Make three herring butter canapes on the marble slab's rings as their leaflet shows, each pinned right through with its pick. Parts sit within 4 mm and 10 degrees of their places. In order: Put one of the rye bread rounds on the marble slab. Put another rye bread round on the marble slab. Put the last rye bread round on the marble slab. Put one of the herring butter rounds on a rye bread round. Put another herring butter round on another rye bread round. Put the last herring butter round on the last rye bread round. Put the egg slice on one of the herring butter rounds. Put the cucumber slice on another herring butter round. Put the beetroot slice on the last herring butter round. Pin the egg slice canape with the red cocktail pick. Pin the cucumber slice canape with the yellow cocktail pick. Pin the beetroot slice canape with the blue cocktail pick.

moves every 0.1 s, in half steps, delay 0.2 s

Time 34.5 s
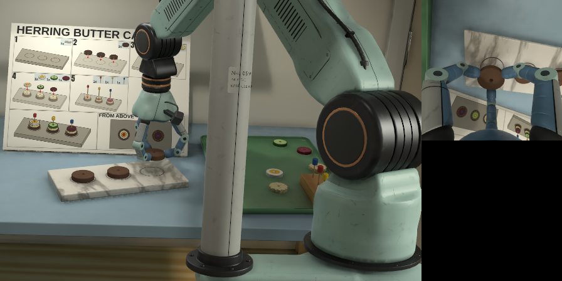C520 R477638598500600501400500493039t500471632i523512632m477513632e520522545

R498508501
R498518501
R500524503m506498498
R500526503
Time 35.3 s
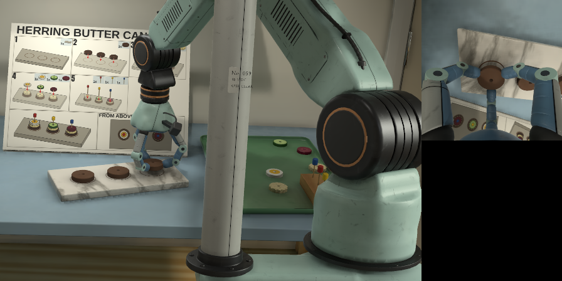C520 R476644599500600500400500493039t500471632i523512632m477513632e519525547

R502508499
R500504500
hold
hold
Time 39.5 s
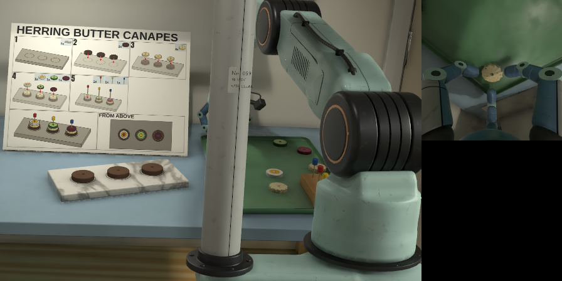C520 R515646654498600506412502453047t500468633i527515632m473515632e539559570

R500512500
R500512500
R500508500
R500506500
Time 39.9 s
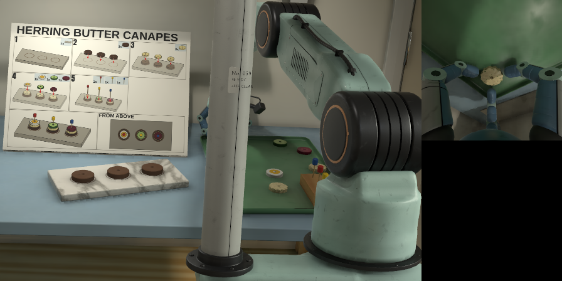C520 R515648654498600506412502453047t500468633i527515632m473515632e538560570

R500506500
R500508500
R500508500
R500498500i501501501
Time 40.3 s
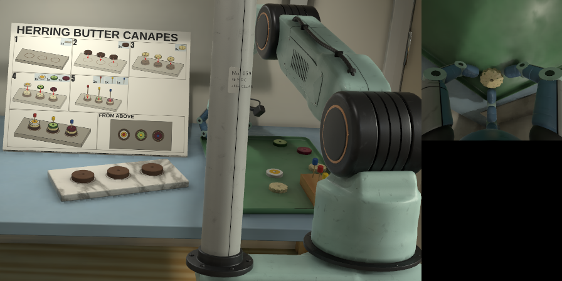C520 R515649654498600506412502453047t500468633i527515632m473515632e538561570

Ri501501502
R500500503
hold
hold
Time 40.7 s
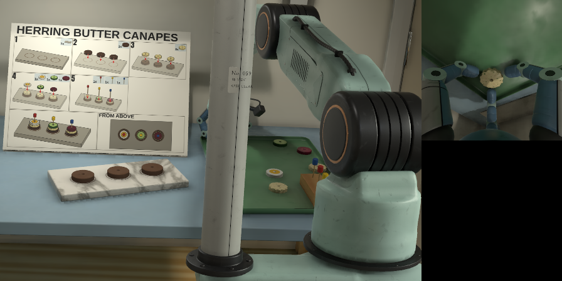C520 R515649654498600506412502453047t500468633i528516632m473515632e538561570

hold
Rt500504500i496498500m504498500
hold
Ri496498500m504498500
Rt500506500i496498500m504498500
Rt500506500i496498500m504498500
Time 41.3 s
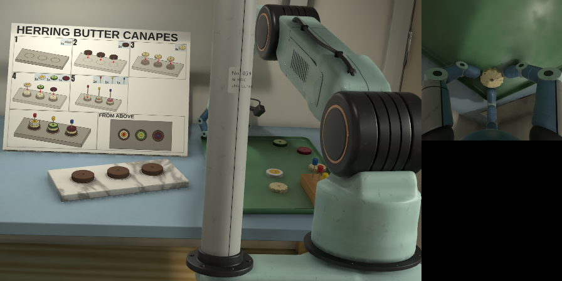C520 R515649654498600506412502453041t500471633i525514632m476514632e538562570

Ri496498500m504498500
Rt500499500i499500500m501500500
Rt500500498i497498498m503498498
Rt500503497i494496496m506496496
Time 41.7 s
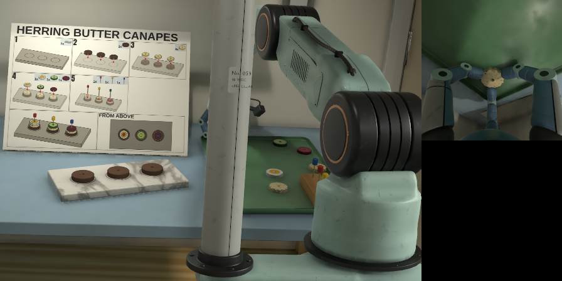C520 R515649654498600506412502453034t500476633i522513633m479512633e538562570

Rt500505497i493496496m507496496
R502492499t500504498
R500480497
R501468484501502502500i495497498
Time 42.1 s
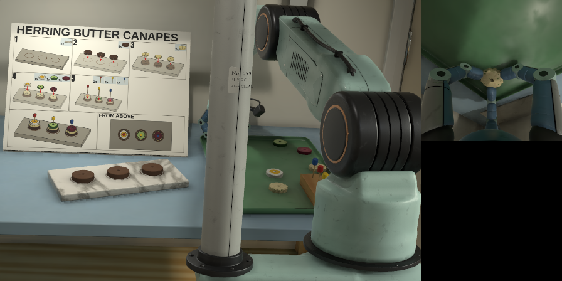C520 R515649654498600506412502453031t500476632i521512631m480511632e538561570

R502462459500504500500
R502464433500506500500
R504476409500508500500
R500486397500510500500m505497497
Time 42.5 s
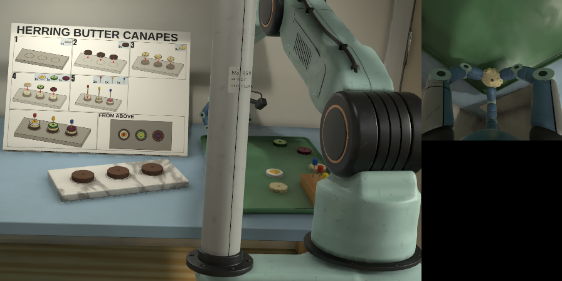C520 R515642648498600507411502455031t500476632i520511631m480511632e539550568

R489492396499510498500
R470494400497510500500
R451494412497510500500
R433492420497508500500
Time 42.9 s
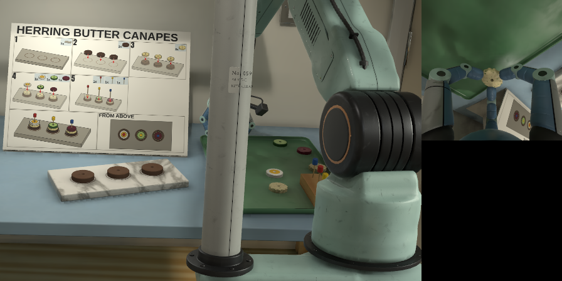C520 R514639627499600508408502461030t500476632i520511631m480511631e539527557

R421492432497508500500
R414494439497510500500
R412494449498510501500
R407492452498510501500
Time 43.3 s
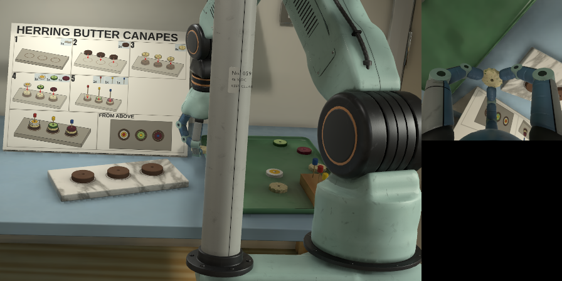C520 R497637608500600507405502469030t500476632i520511631m480511631e531518547

R405492456500508500500
R404494459500508500500
R401492462498510501500
R404494462498510501500
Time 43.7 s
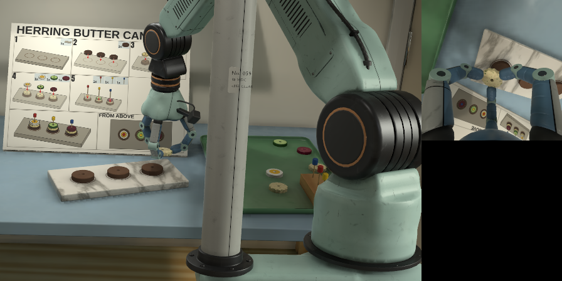C520 R476636598500600508403502476030t500476631i520511631m480511631e521519542

R404494462500508500500
R407494462500508500500
R413492468500508503500m505497497
R426494471500508503500i497498498
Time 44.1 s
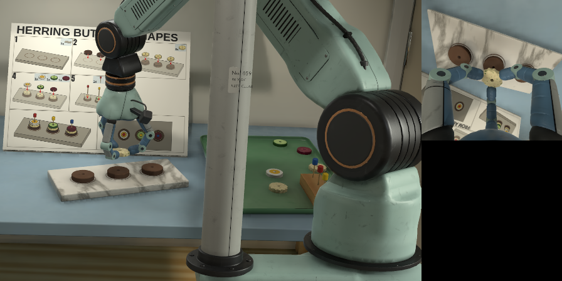C520 R458634590501600507402502482030t500476631i520511631m480511631e512522539

R444496479500506500500
R465498486
R485500494
hold
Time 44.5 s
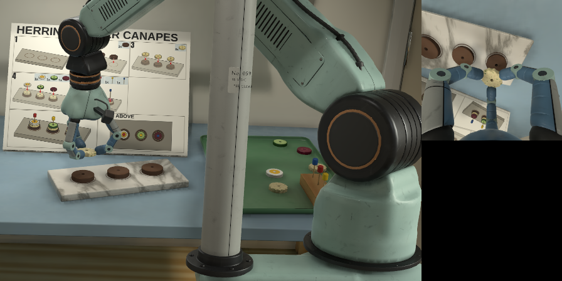C520 R442633584501600507401502487030t500476631i520511631m480511631e503527535

hold
R500510500i497498499
R502522499m504496497
R502530499
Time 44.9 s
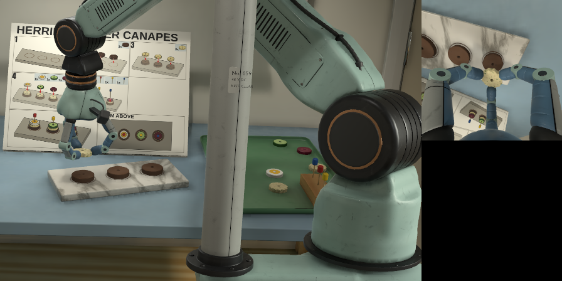C520 R442633583501600507401502487030t500476631i520511631m480511631e503528535

R502534499
R500530497
R499520498
R498514501
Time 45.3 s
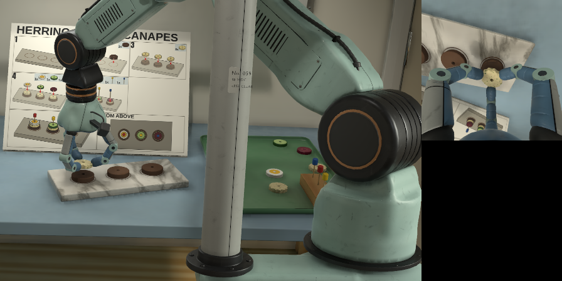C520 R442641583501600507401502487030t500476632i520511631m480510631e501531536

R500510500
R500506500
R500504500
hold
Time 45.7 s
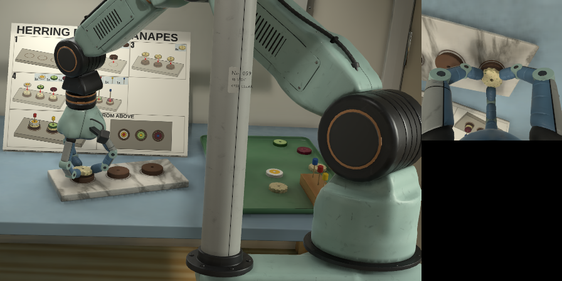C520 R442643583501600507401502487030t500476632i520511631m480510631e501532537

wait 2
Rt500502499i498499499m502498498
Rt500501500i499500500m501500500
Rt500498500i502501500m498501500
Rt500495500i504502500m496502500
Rt500492501i507504500m493504500
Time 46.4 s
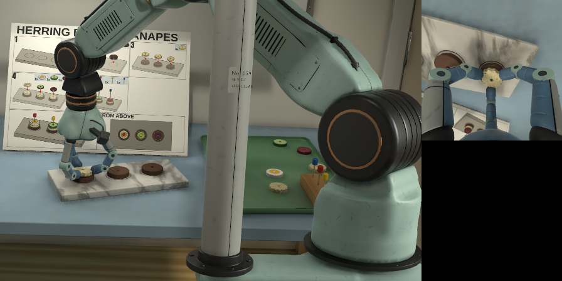C520 R442643583501600507401502487030t500476632i520511631m480510631e501533537

Ri506504501m494504501
Rt500497500
Rm499502501
R502492499500502500500
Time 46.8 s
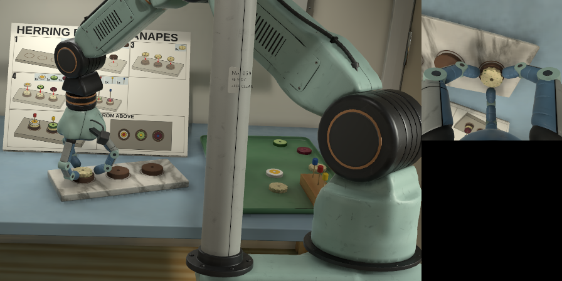C520 R442643583501600507401502487044t500469633i526514631m474513632e501532537

R504480499
R523476500500506500500
R551484504498516501500t500500501
R575492506498524501500
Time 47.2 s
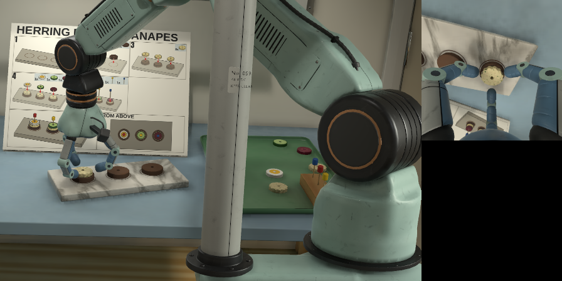C520 R443641583501600507401502488047t500468632i527515632m473515632e502531536

R593498508498530501500
R600502507498532501500
R603506508498534501500
R603506508498534501500
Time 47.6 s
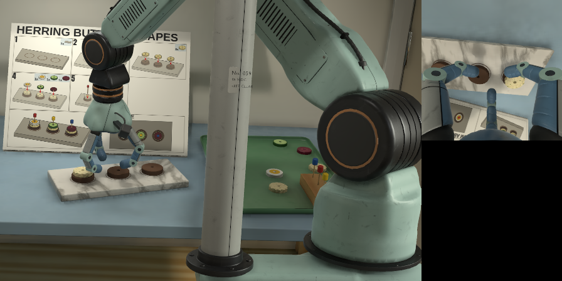C520 R458639584501600506400500505047t500468633i527515632m473515632e510523537

R603506508497534500500
R600506507497532500500
R600506507497532500500
R603506508497534500500
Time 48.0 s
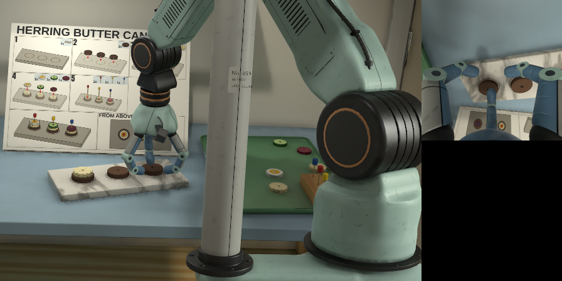C520 R481641586501600505405499530047t500468633i527515632m473515632e522515539

R602506509498532501500
R602506509498532501500
R600506507497532500500
R600506507497532500500
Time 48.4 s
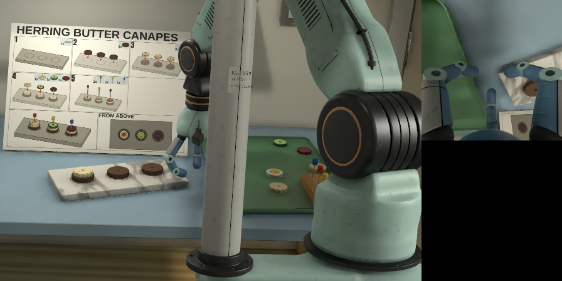C520 R503642589500600503415499553047t500468633i527515632m473515632e533511541

R600506507500534500500
R595506506500532500500
R588506507497528500500
R576506505497524500500
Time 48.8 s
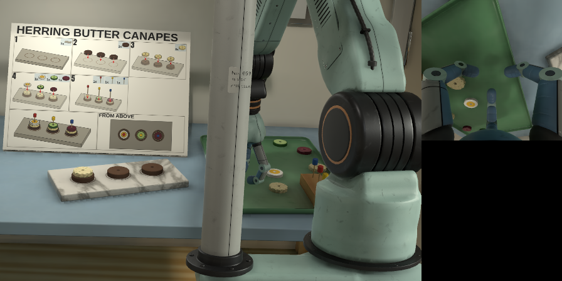C520 R528644591500600501433499575047t500468633i527515632m473515632e546509544

R556504505500518500500
R535502504500512500500
hold
R503500500
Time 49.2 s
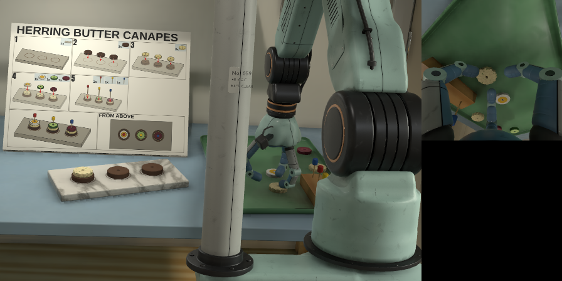C520 R542645592499600500446499584047t500468633i527515632m473515632e552509545

R500500500
hold
R500502500
R500506503
R500510503500498497500
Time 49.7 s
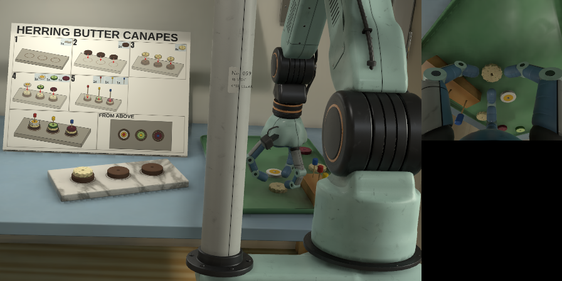C520 R544645592499600500448500585047t500468633i527515632m473515632e553509545

R500510503
R501510502
R500510500
R500510500
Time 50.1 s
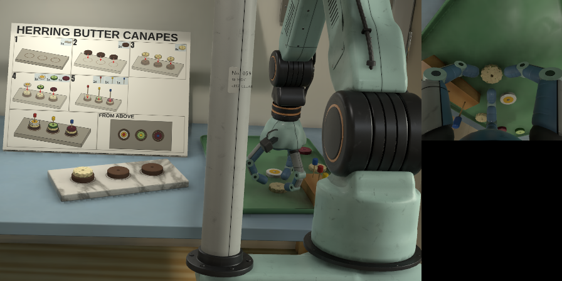C520 R544647593501600500447500585047t500468633i527515632m473515632e552511547

R500510500
R500510500
R500508500
R500506500
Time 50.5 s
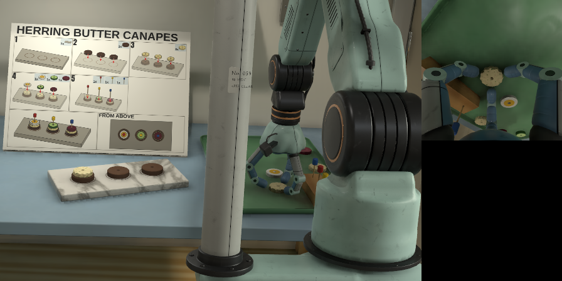C520 R544649593501600500447500585047t500468633i527515632m473515632e552512548

R500500500
hold
hold
hold
hold
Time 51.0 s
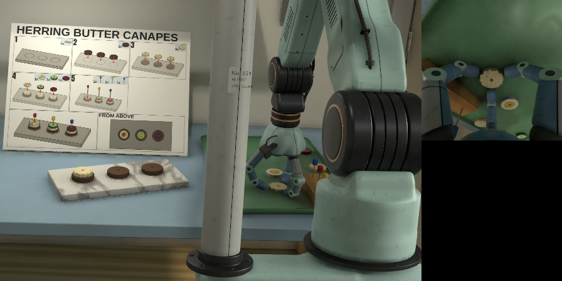C520 R544650593501600500447500585047t500468633i527515632m473515632e552513548

hold
Ri499500501m501500500
Rt500504500i496498501m504498500
hold
Ri496498500m504498500
Rt500506500i496498500m504498500
Ri496498500m504498500
Rt500505500i496498500m504497500
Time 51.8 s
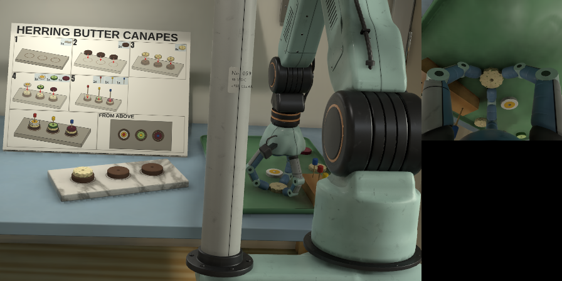C520 R544650593501600500447500585037t500473633i523513633m477513632e552513548

Rt500500499i498499499m501499499
Rt500501498i496497497m504497497
Rt500504497i493496496m507496496
Rm507496496
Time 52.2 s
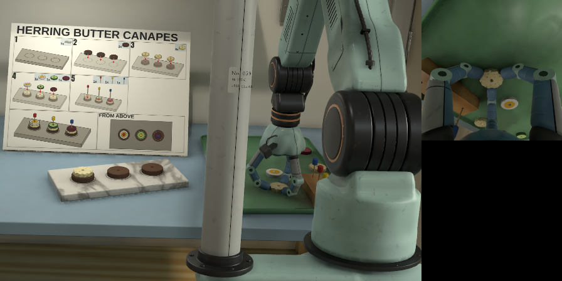C520 R544650593501600500447500585033t500475632i521512632m479512632e552513548

R499490498
R497474500
R476464501
R448460501
R421464502
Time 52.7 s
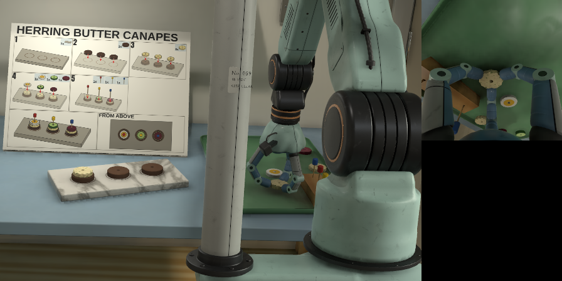C520 R544647593501600500447500585031t500476632i520511632m480511631e552511547

R404478499
R393486500
R387488500
R390490500498502501500
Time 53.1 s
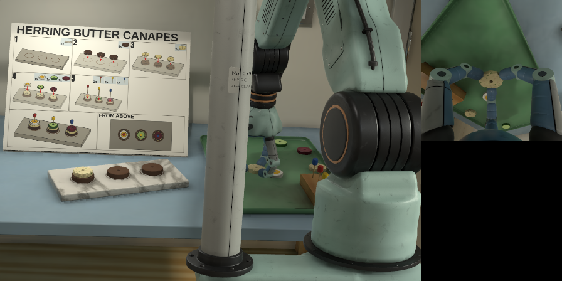C520 R528640593501600500447500585030t500476632i520511632m480511631e545508542

R392490499m505498498
R393490500
R392490499501500502500
R390490500i496497497
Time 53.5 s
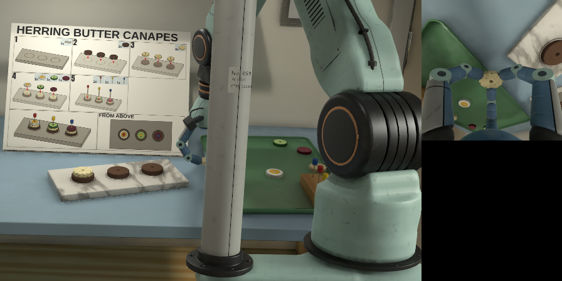C520 R504637592501600500448501585030t500476632i520511632m481511631e534511541

R393492500
R394492502
R401492502
R420492500501502502500
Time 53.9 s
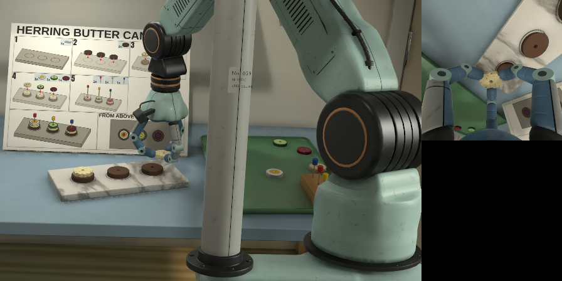C520 R480635591501600500448501585030t500476632i520511631m481511631e522516541

R440494500
R462496499
hold
hold
